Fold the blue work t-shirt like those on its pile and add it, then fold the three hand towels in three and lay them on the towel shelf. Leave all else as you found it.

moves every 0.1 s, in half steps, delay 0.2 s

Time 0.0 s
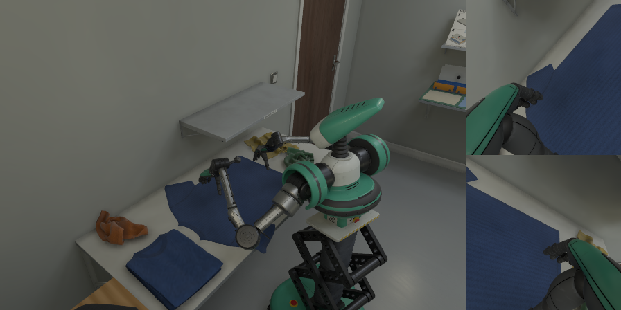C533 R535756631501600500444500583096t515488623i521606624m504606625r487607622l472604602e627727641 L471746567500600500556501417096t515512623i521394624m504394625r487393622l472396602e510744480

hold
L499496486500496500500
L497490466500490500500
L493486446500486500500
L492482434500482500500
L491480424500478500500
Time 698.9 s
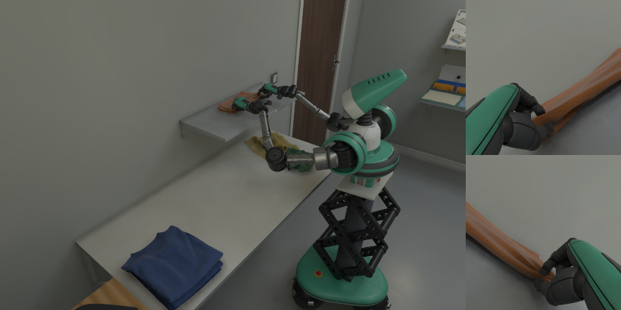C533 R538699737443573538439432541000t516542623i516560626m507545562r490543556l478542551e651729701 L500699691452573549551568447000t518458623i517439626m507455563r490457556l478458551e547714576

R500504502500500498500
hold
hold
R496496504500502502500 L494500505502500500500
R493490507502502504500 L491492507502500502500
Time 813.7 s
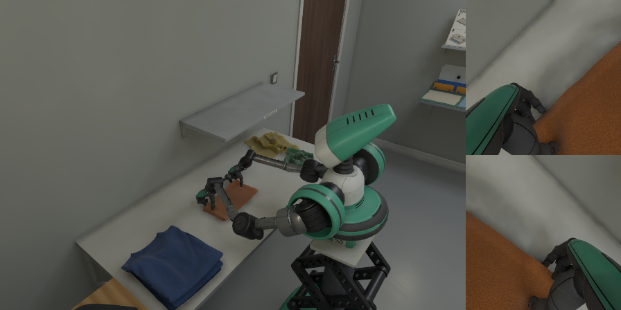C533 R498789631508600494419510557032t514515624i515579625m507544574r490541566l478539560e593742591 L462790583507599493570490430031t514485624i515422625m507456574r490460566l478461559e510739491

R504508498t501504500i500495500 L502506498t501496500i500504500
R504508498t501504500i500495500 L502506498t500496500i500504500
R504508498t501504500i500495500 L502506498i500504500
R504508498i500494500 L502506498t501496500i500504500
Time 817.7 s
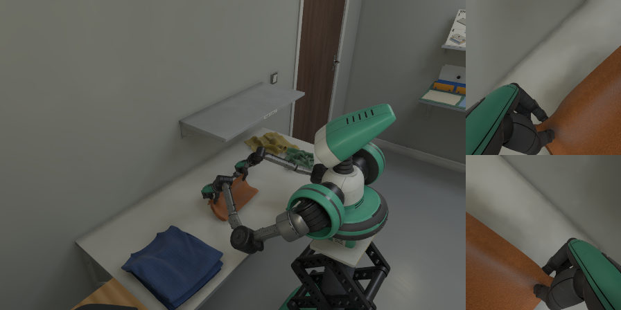C533 R505776625496600503418495557000t513534624i517552626m507545562r489543556l478541551e608751593 L468776577496600503570505429002t515468624i517446626m507455563r490457556l478458551e508744476

R507486493 L507486493504502504500
R506494495500500502500
L502498498
hold
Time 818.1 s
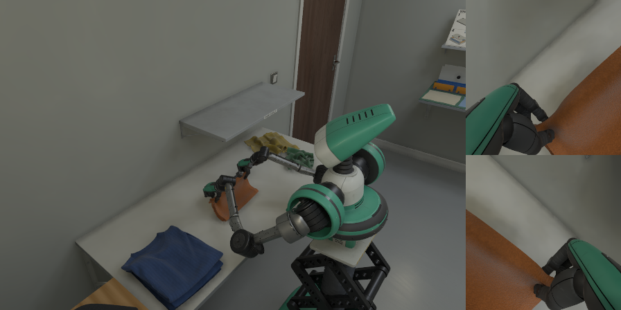C533 R507772623492600506417490555000t513534624i517552626m507545562r489543556l478541551e612752594 L470772576493599507569510429002t515467624i517446626m507455563r490457556l478458551e508744473

hold
hold
hold
R506490495502500504500 L506490495502500502500
R513482489505500508500 L511482491505500506500e494498480
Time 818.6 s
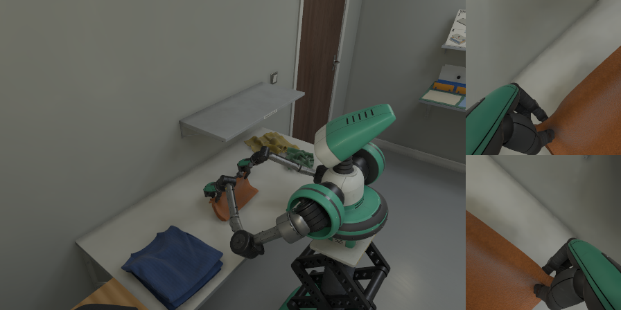C533 R508772623492600505417490556000t513534624i517552626m507545562r489543556l478541551e612752594 L470772575493599508569511428002t515467624i517446626m507455563r490457556l478458551e508745472

R519474484507498507500 L515476487507500507500
R521472484507498507500 L519472486509502507500
R523466484507498509500 L519468484509502507500
R524466482507500511500 L519464482509500509500
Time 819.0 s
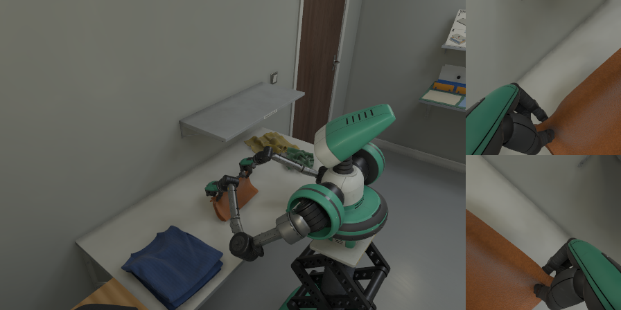C533 R510768620487599509418485554000t513534624i517552626m507545562r489543556l478541551e615754594 L472768574489599511569516429002t515467624i517446626m507455563r490457556l478458551e507744469

R522462480507500513500 L520460482511500509500
R522458480507498513500 L520458482511502511500
R522454482509498513500 L519454484511502511500
R521450484509498513500 L519452484513502511500
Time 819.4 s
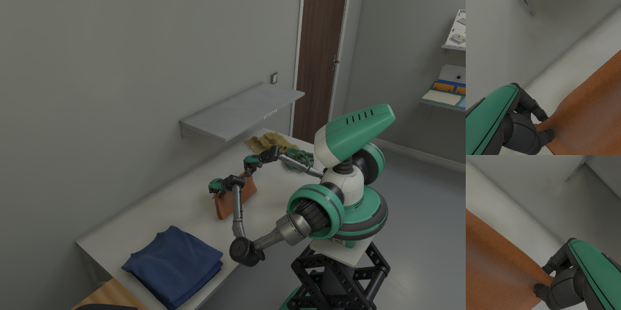C533 R514760617479597514419474553000t513534624i517552626m507545562r489543556l478541551e621756593 L476760571483597519567525430002t515467624i517446626m507455563r490457556l478458551e507745463

R519446486509498513500 L519446484513502511500
R519442484509498515500 L519444484513502513500
R519440484510500517500e519496506 L519438484513500513500
R519436484512500517500 L519436484515500513500
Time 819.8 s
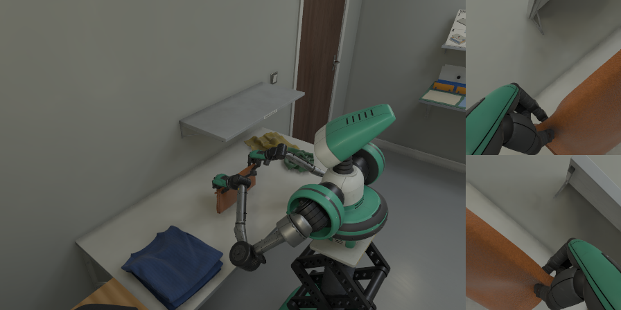C533 R518749614469593520422463550000t513535624i517552626m507545562r489543556l478541551e626757594 L480749568475593527563537432001t515467624i517446626m507455563r490457556l478458551e507745458

R517432486512498517500 L517432486515502515500
R513432489512498517500 L513432489515502515500e493486485
R509432493510498517500 L509432491513502513500
R508430495509500515500 L507430493513502511500
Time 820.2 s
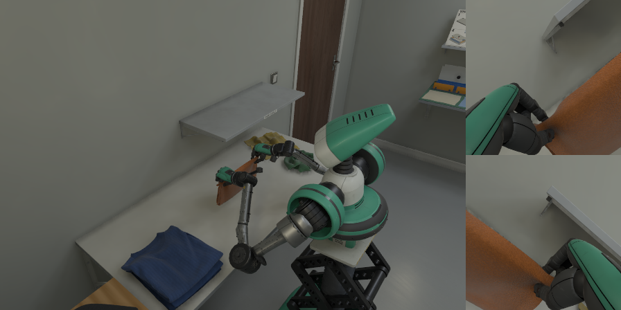C533 R522734611456586527427448545000t513535623i517553626m507545562r489543556l478541551e630756595 L483734565465585538558552437001t515467624i517446626m507455563r490457556l478458551e506742453

R506428495509500513500 L506428495513500511500
R504428496509500513500 L504428496513500511500
R504428496507500513500 L504428498511500511500
R504426498507500513500 L504428498511500511500
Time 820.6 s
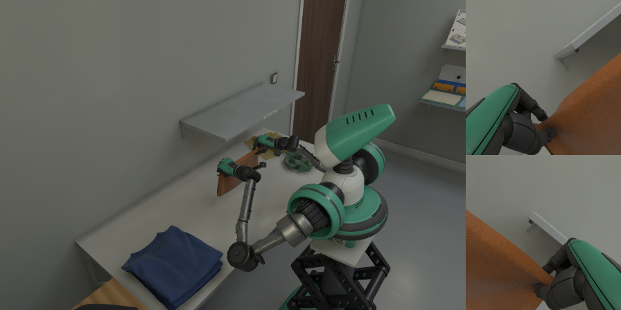C533 R523721610449580532432439542000t513535623i517553626m507545562r489543556l478541551e628754596 L484721564459579545553561441001t515466624i517446626m507455563r490457556l478458551e505740454

R504426498507500513500 L504428498511500511500t503471488
R504428498507500513500 L502428498511500509500e485478515
R502430498509500513500 L502428498511500509500
R502430500509500511500 L502430498511500509500
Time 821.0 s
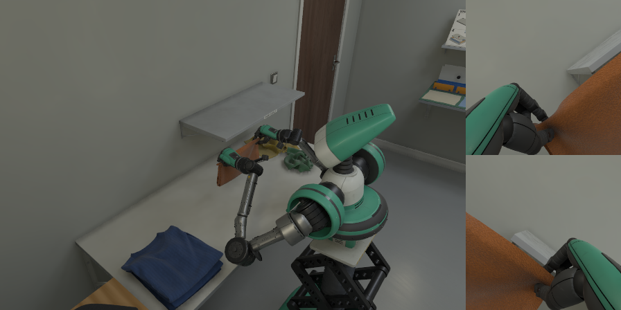C533 R523705610442573536439431539000t513535623i517553626m507545562r489543556l478541551e623751599 L485705563453572551548569446001t515466624i517446626m507455563r490457556l478458551e503738457

R500432500507500509500 L500432498511500509500
R500432500505498510500 L498432500509500507500
R498434502505498510500e473468516 L498434502507500507500
R498436504505500510500e473466516 L498436502507500507500
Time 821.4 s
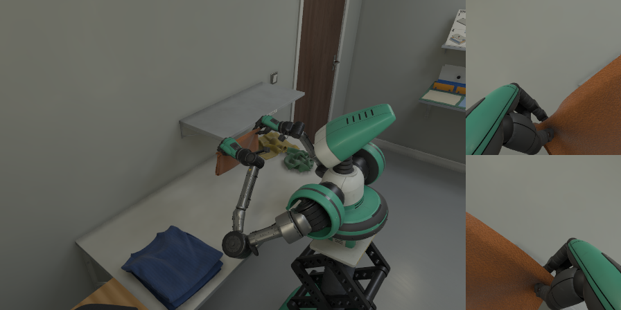C533 R523691609436566540444425535000t513535623i517553626m507545562r489543556l478541551e617746601 L485691563449566556544575452000t515466624i517446626m507455563r490457556l478458551e500733461

R496440504505500508500e473466512 L496440504507500505500
R494442505505500508500 L494442505507500505500
R494444505505500508500 L494444505507500505500
R494448505505500508500 L494448505507500505500
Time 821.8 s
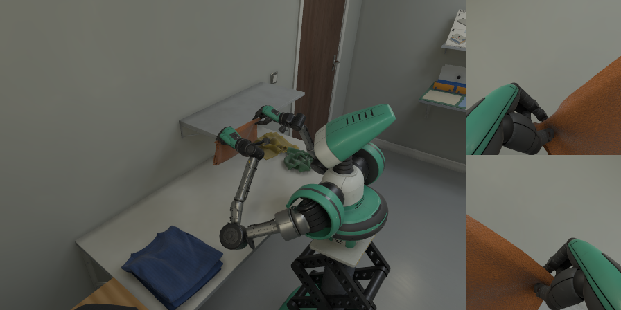C533 R523678610433561542448421532000t513536623i517553626m507545562r489543556l478541551e611740605 L484678564447561559541579455000t515466624i517446626m507455563r490457556l478458551e497728467

R494452505505500508500 L494450505507500505500
R494454505 L494454505507500505500
R494458505503500506500 L494460505507500505500e495478510
R494462505503500506500 L494464505
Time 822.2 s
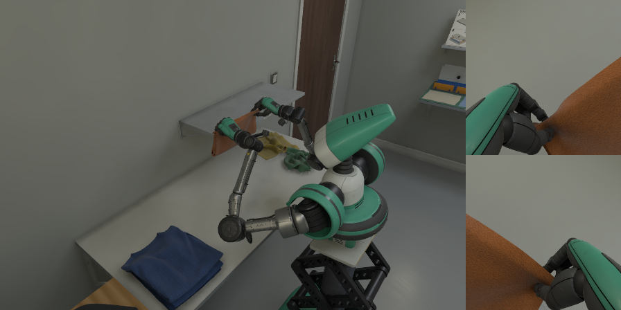C533 R521666612430556544452417530000t513536623i517553626m507545562r489543556l478541551e605732606 L482666565444556561538583459000t515465624i517446626m507455563r490457556l478458551e496722473

R496468504505500506500 L494466503504500504500
R498472502 L496470502
R498484502
L500494500
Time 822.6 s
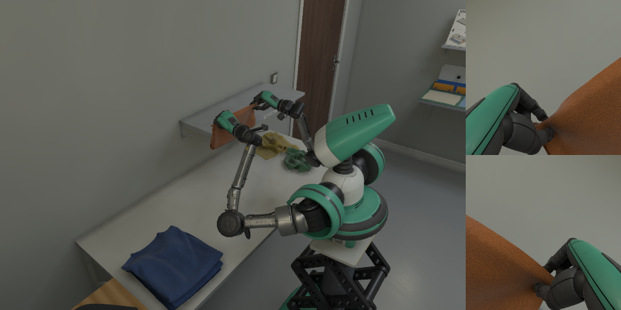C533 R520659612428553545455415528000t513536623i517553626m507545562r489543556l478541551e602729607 L481659566443553563536585461000t515465624i517445626m507455563r490457556l478458551e495719474

hold
hold
hold
hold
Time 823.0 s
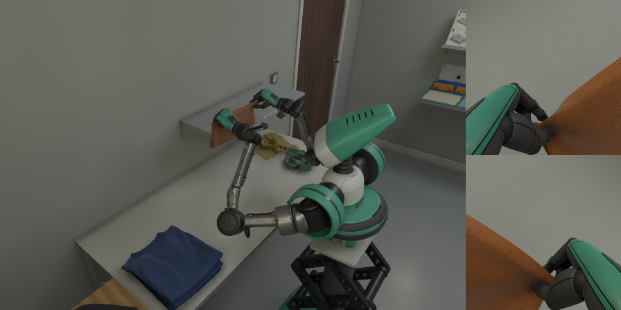C533 R520658613428553545455415528000t513536623i517553626m507545562r489543556l478541551e601728607 L481658566443553563536585461000t515465624i517445626m507455563r490457556l478458551e495718475

hold
hold
hold
B501495500
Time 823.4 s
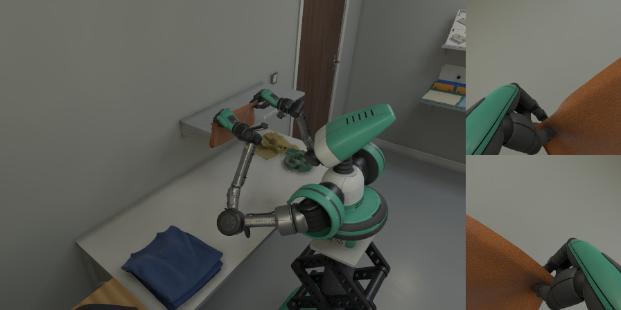C533 R520658613428553545455415528000t513536623i517553626m507545562r489543556l478541551e601728607 L481658566443553563536585461000t515465624i517445626m507455563r490457556l478458551e495718475

B503487500
B504477500
B506468500
R507500509 B507459500
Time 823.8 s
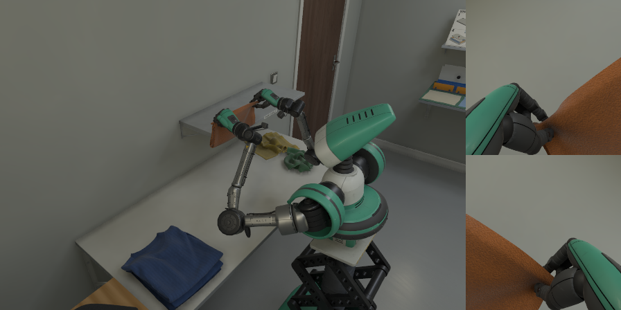C533 R521658614428553545455415527000t513536623i517553626m507545562r489543556l478541551e602728609 L482658568443553563536585461000t515465624i517445626m507455563r490457556l478458551e496718477

L507498505500500502500 B509452500
B510446500
L502498502 B512440500
B512435500
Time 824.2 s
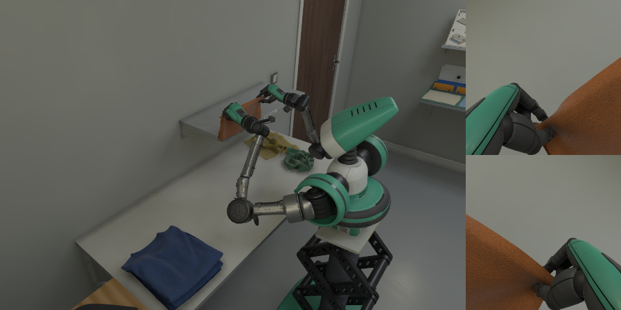C533 R530658631428553545455415528000t513536623i517553626m507545562r489543556l478541551e610728623 L492658585443553563536585461000t515465624i517445626m507455563r490457556l478458551e504718491

B513432500
B513430500
B514429500
B513429500
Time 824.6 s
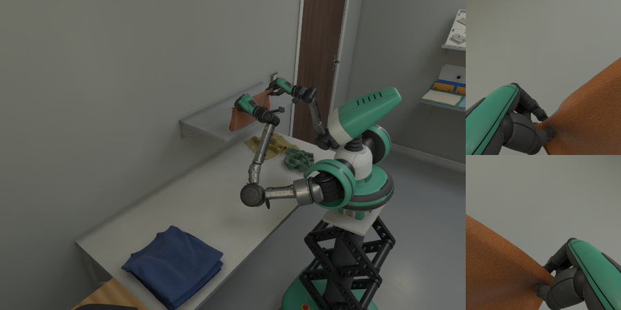C533 R544658655428553545455415528000t513536623i517553626m507545562r489543556l478541551e624728646 L505658609443553563536585461000t515465624i517445626m507455563r490457556l478458551e517718514

B513430500
B513433500
B512437500
B511442500
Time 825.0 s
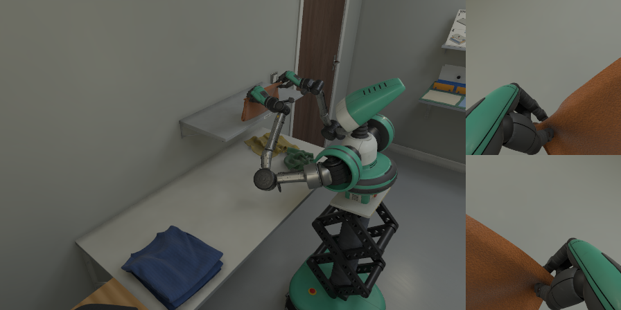C533 R558658682428553545455415528000t513536623i517553626m507545562r489543556l478541551e638728673 L520658636443553563536585461000t515465624i517445626m507455563r490457556l478458551e532718541

B510447500
B509454500
B507463500
B505471500
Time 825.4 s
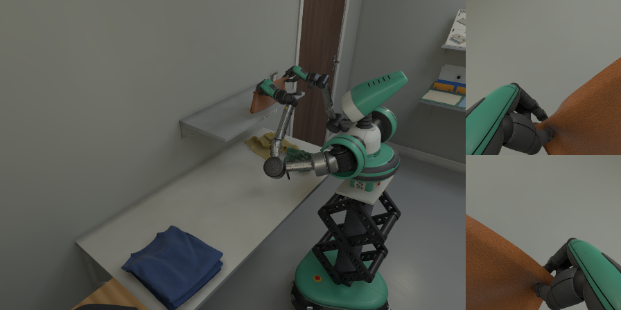C533 R570658703428553545455415528000t513536623i517553626m507545562r489543556l478541551e651728695 L532658657443553563535585461000t515465624i517445626m507455563r490457556l478458551e544718563

B503480500
B502489500
hold
hold
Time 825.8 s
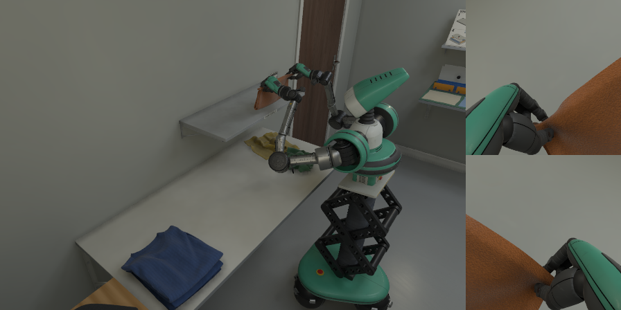C533 R576658713428553545455415528000t513536623i517553626m507545562r489543556l478541551e657728706 L538658667443553563535585461000t515465624i517445626m507455563r490457556l478458551e551718574

hold
hold
hold
hold
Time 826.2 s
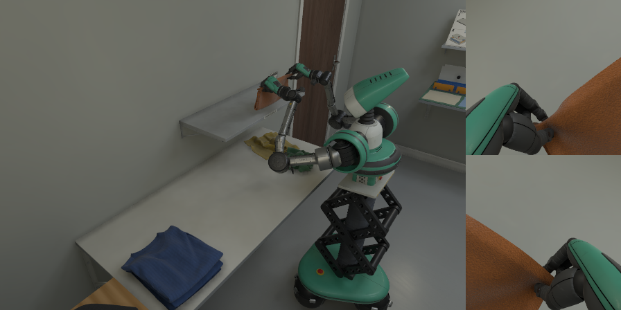C533 R575658712428553545455415528000t513536623i517553626m507545562r489543556l478541551e657728707 L537658666443553563536585461000t515465624i517445626m507455563r490457556l478458551e551718575

hold
hold
hold
hold
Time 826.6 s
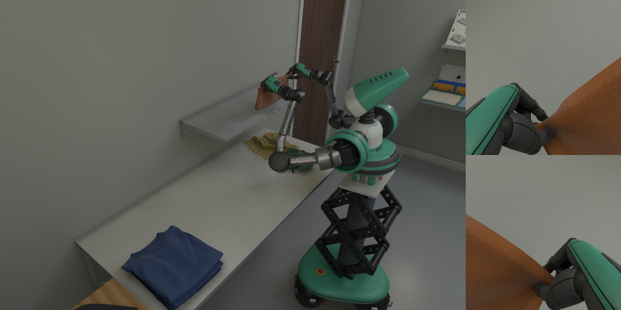C533 R576658713428553545455415528000t513536623i517553626m507545562r489543556l478541551e658728707 L537658667443553563536585461000t515465624i517445626m507455563r490457556l478458551e551718575

hold
hold
hold
hold
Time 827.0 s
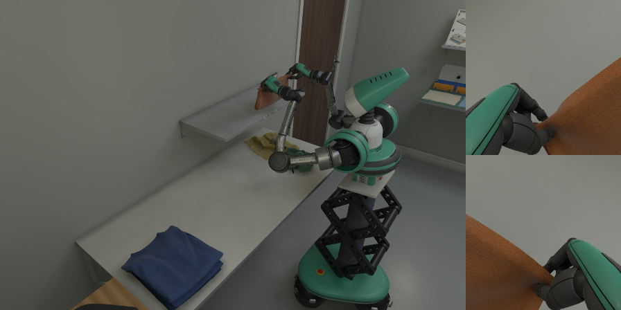C533 R576658713428553545455415528000t513536623i517553626m507545562r489543556l478541551e657728707 L537658667443553563536585461000t515465624i517445626m507455563r490457556l478458551e551718575

R496500502 L496500502
R494500505 L494500505
R489500509 L489500509
R485500511 L485500511
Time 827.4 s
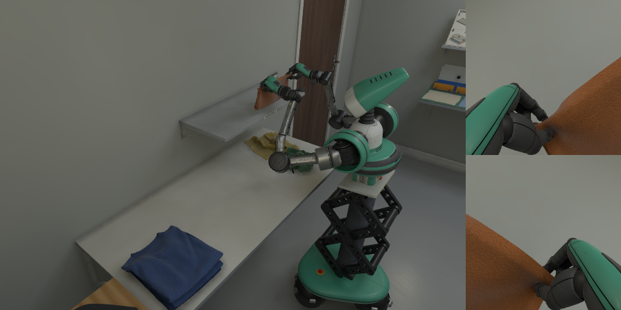C533 R575658713428553545455415528000t513536623i517553626m507545562r489543556l478541551e657728707 L537658667443553563536585461000t515465624i517445626m507455563r490457556l478458551e551718575

R479500516 L479500516
R476500518 L476500518
R474502522 L472502521
R470502525 L470502523
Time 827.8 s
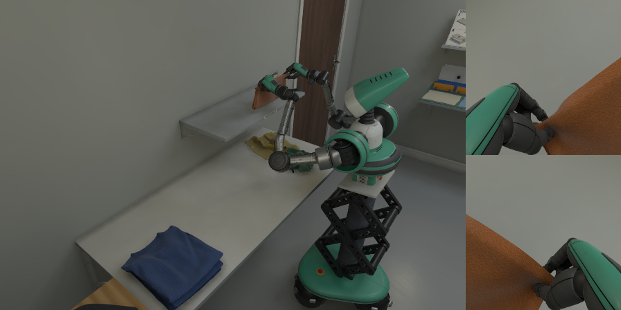C533 R572658716428553545455415528000t513536623i517553626m507545562r489543556l478541551e657727707 L533658670443553563536585461000t515465624i517445626m507455563r490457556l478458551e551718576

R468502527502500502500 L468502527502500502500
R464502527 L464502529
R462502529 L460502530
R461502532500500502500 L458502530
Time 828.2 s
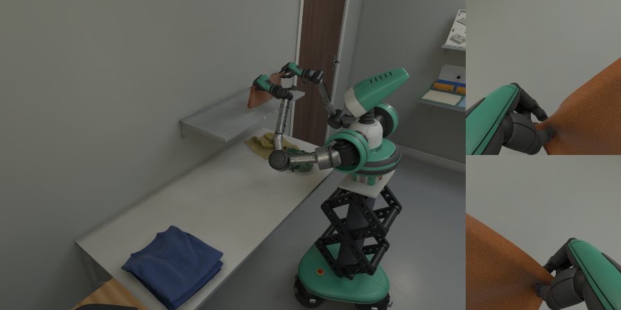C533 R564659722428553545455415527000t513536623i517553626m507545562r489543556l478541551e655726706 L526659676443552563535585461000t515465624i517445626m507455563r490457556l478458551e552718579

R459502532 L459502532
R457502534 L457502534
R455502534 L457502534502500502500
R455504534 L455502534e501486516
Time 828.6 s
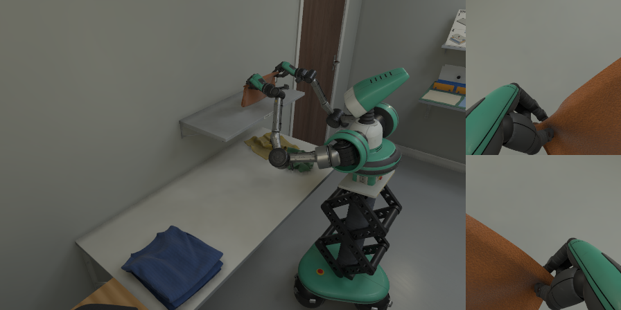C533 R556659728428552545456415528000t513536623i517553626m507545562r489543556l478541551e653725705 L518659682443552563535585461000t515465624i517445626m507455563r490457556l478458551e552717582

R455502536502500502500 L455500534
R455502536 L455500534
R455502534 L455502536
R455504534 L453502536502500502500
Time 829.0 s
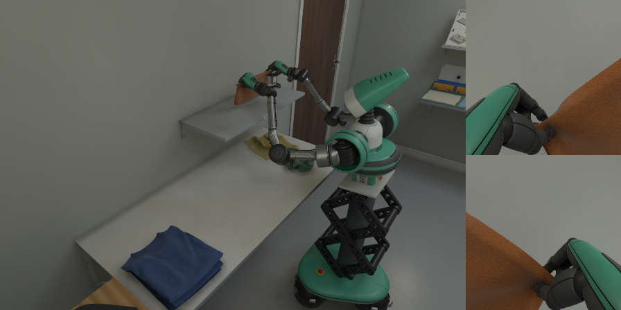C533 R547660736427552545456415527000t513536623i517553626m507545562r489543556l478541551e649721704 L508660689442552563535585462000t515465624i517445626m507455563r490457556l478458551e553714586

R455504534e490468501 L455502534
R457502534e497460506 L457502532
R461500534502500504500e497456508 L459502532
R463500531e490458501 L461502532502500502500
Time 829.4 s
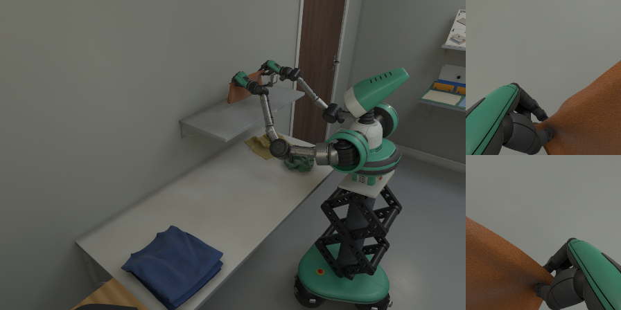C533 R537661743427552545456414527000t513536623i517553626m507545562r489543556l478541551e645715703 L498661697442551564535586462000t515465624i517445626m507455563r490457556l478458551e554710592

R463502531e485460493 L462502529
R462502529 L462500527
R466500527 L464500525
R468500523 L468500523
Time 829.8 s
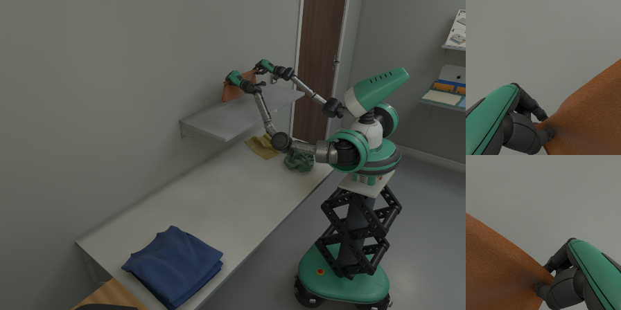C533 R528661750427551545457414527000t513536623i517553626m507545562r489543556l478541551e643706703 L490661704442551564534586462000t515465624i517445626m507455563r490457556l478458551e556705598

R474500520 L472500521
R476500518 L476498520
R477500516 L480498518
R483500512 L483498514
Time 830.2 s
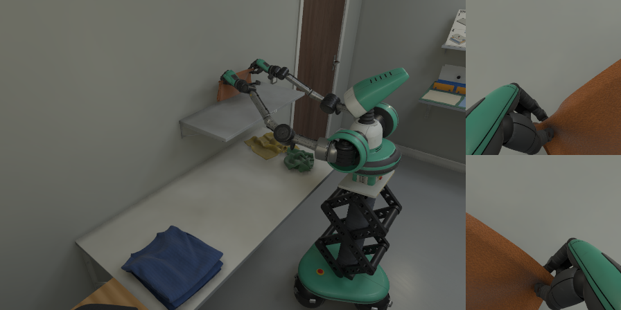C533 R522662755427550546457414527000t513536623i517553626m507545562r489543556l478541551e638697699 L483662709442551564534586462000t515465624i517445626m507455563r490457556l478458551e560697604

R489500509 L487500507
R493500507 L490498505502500502500
R496498502
hold
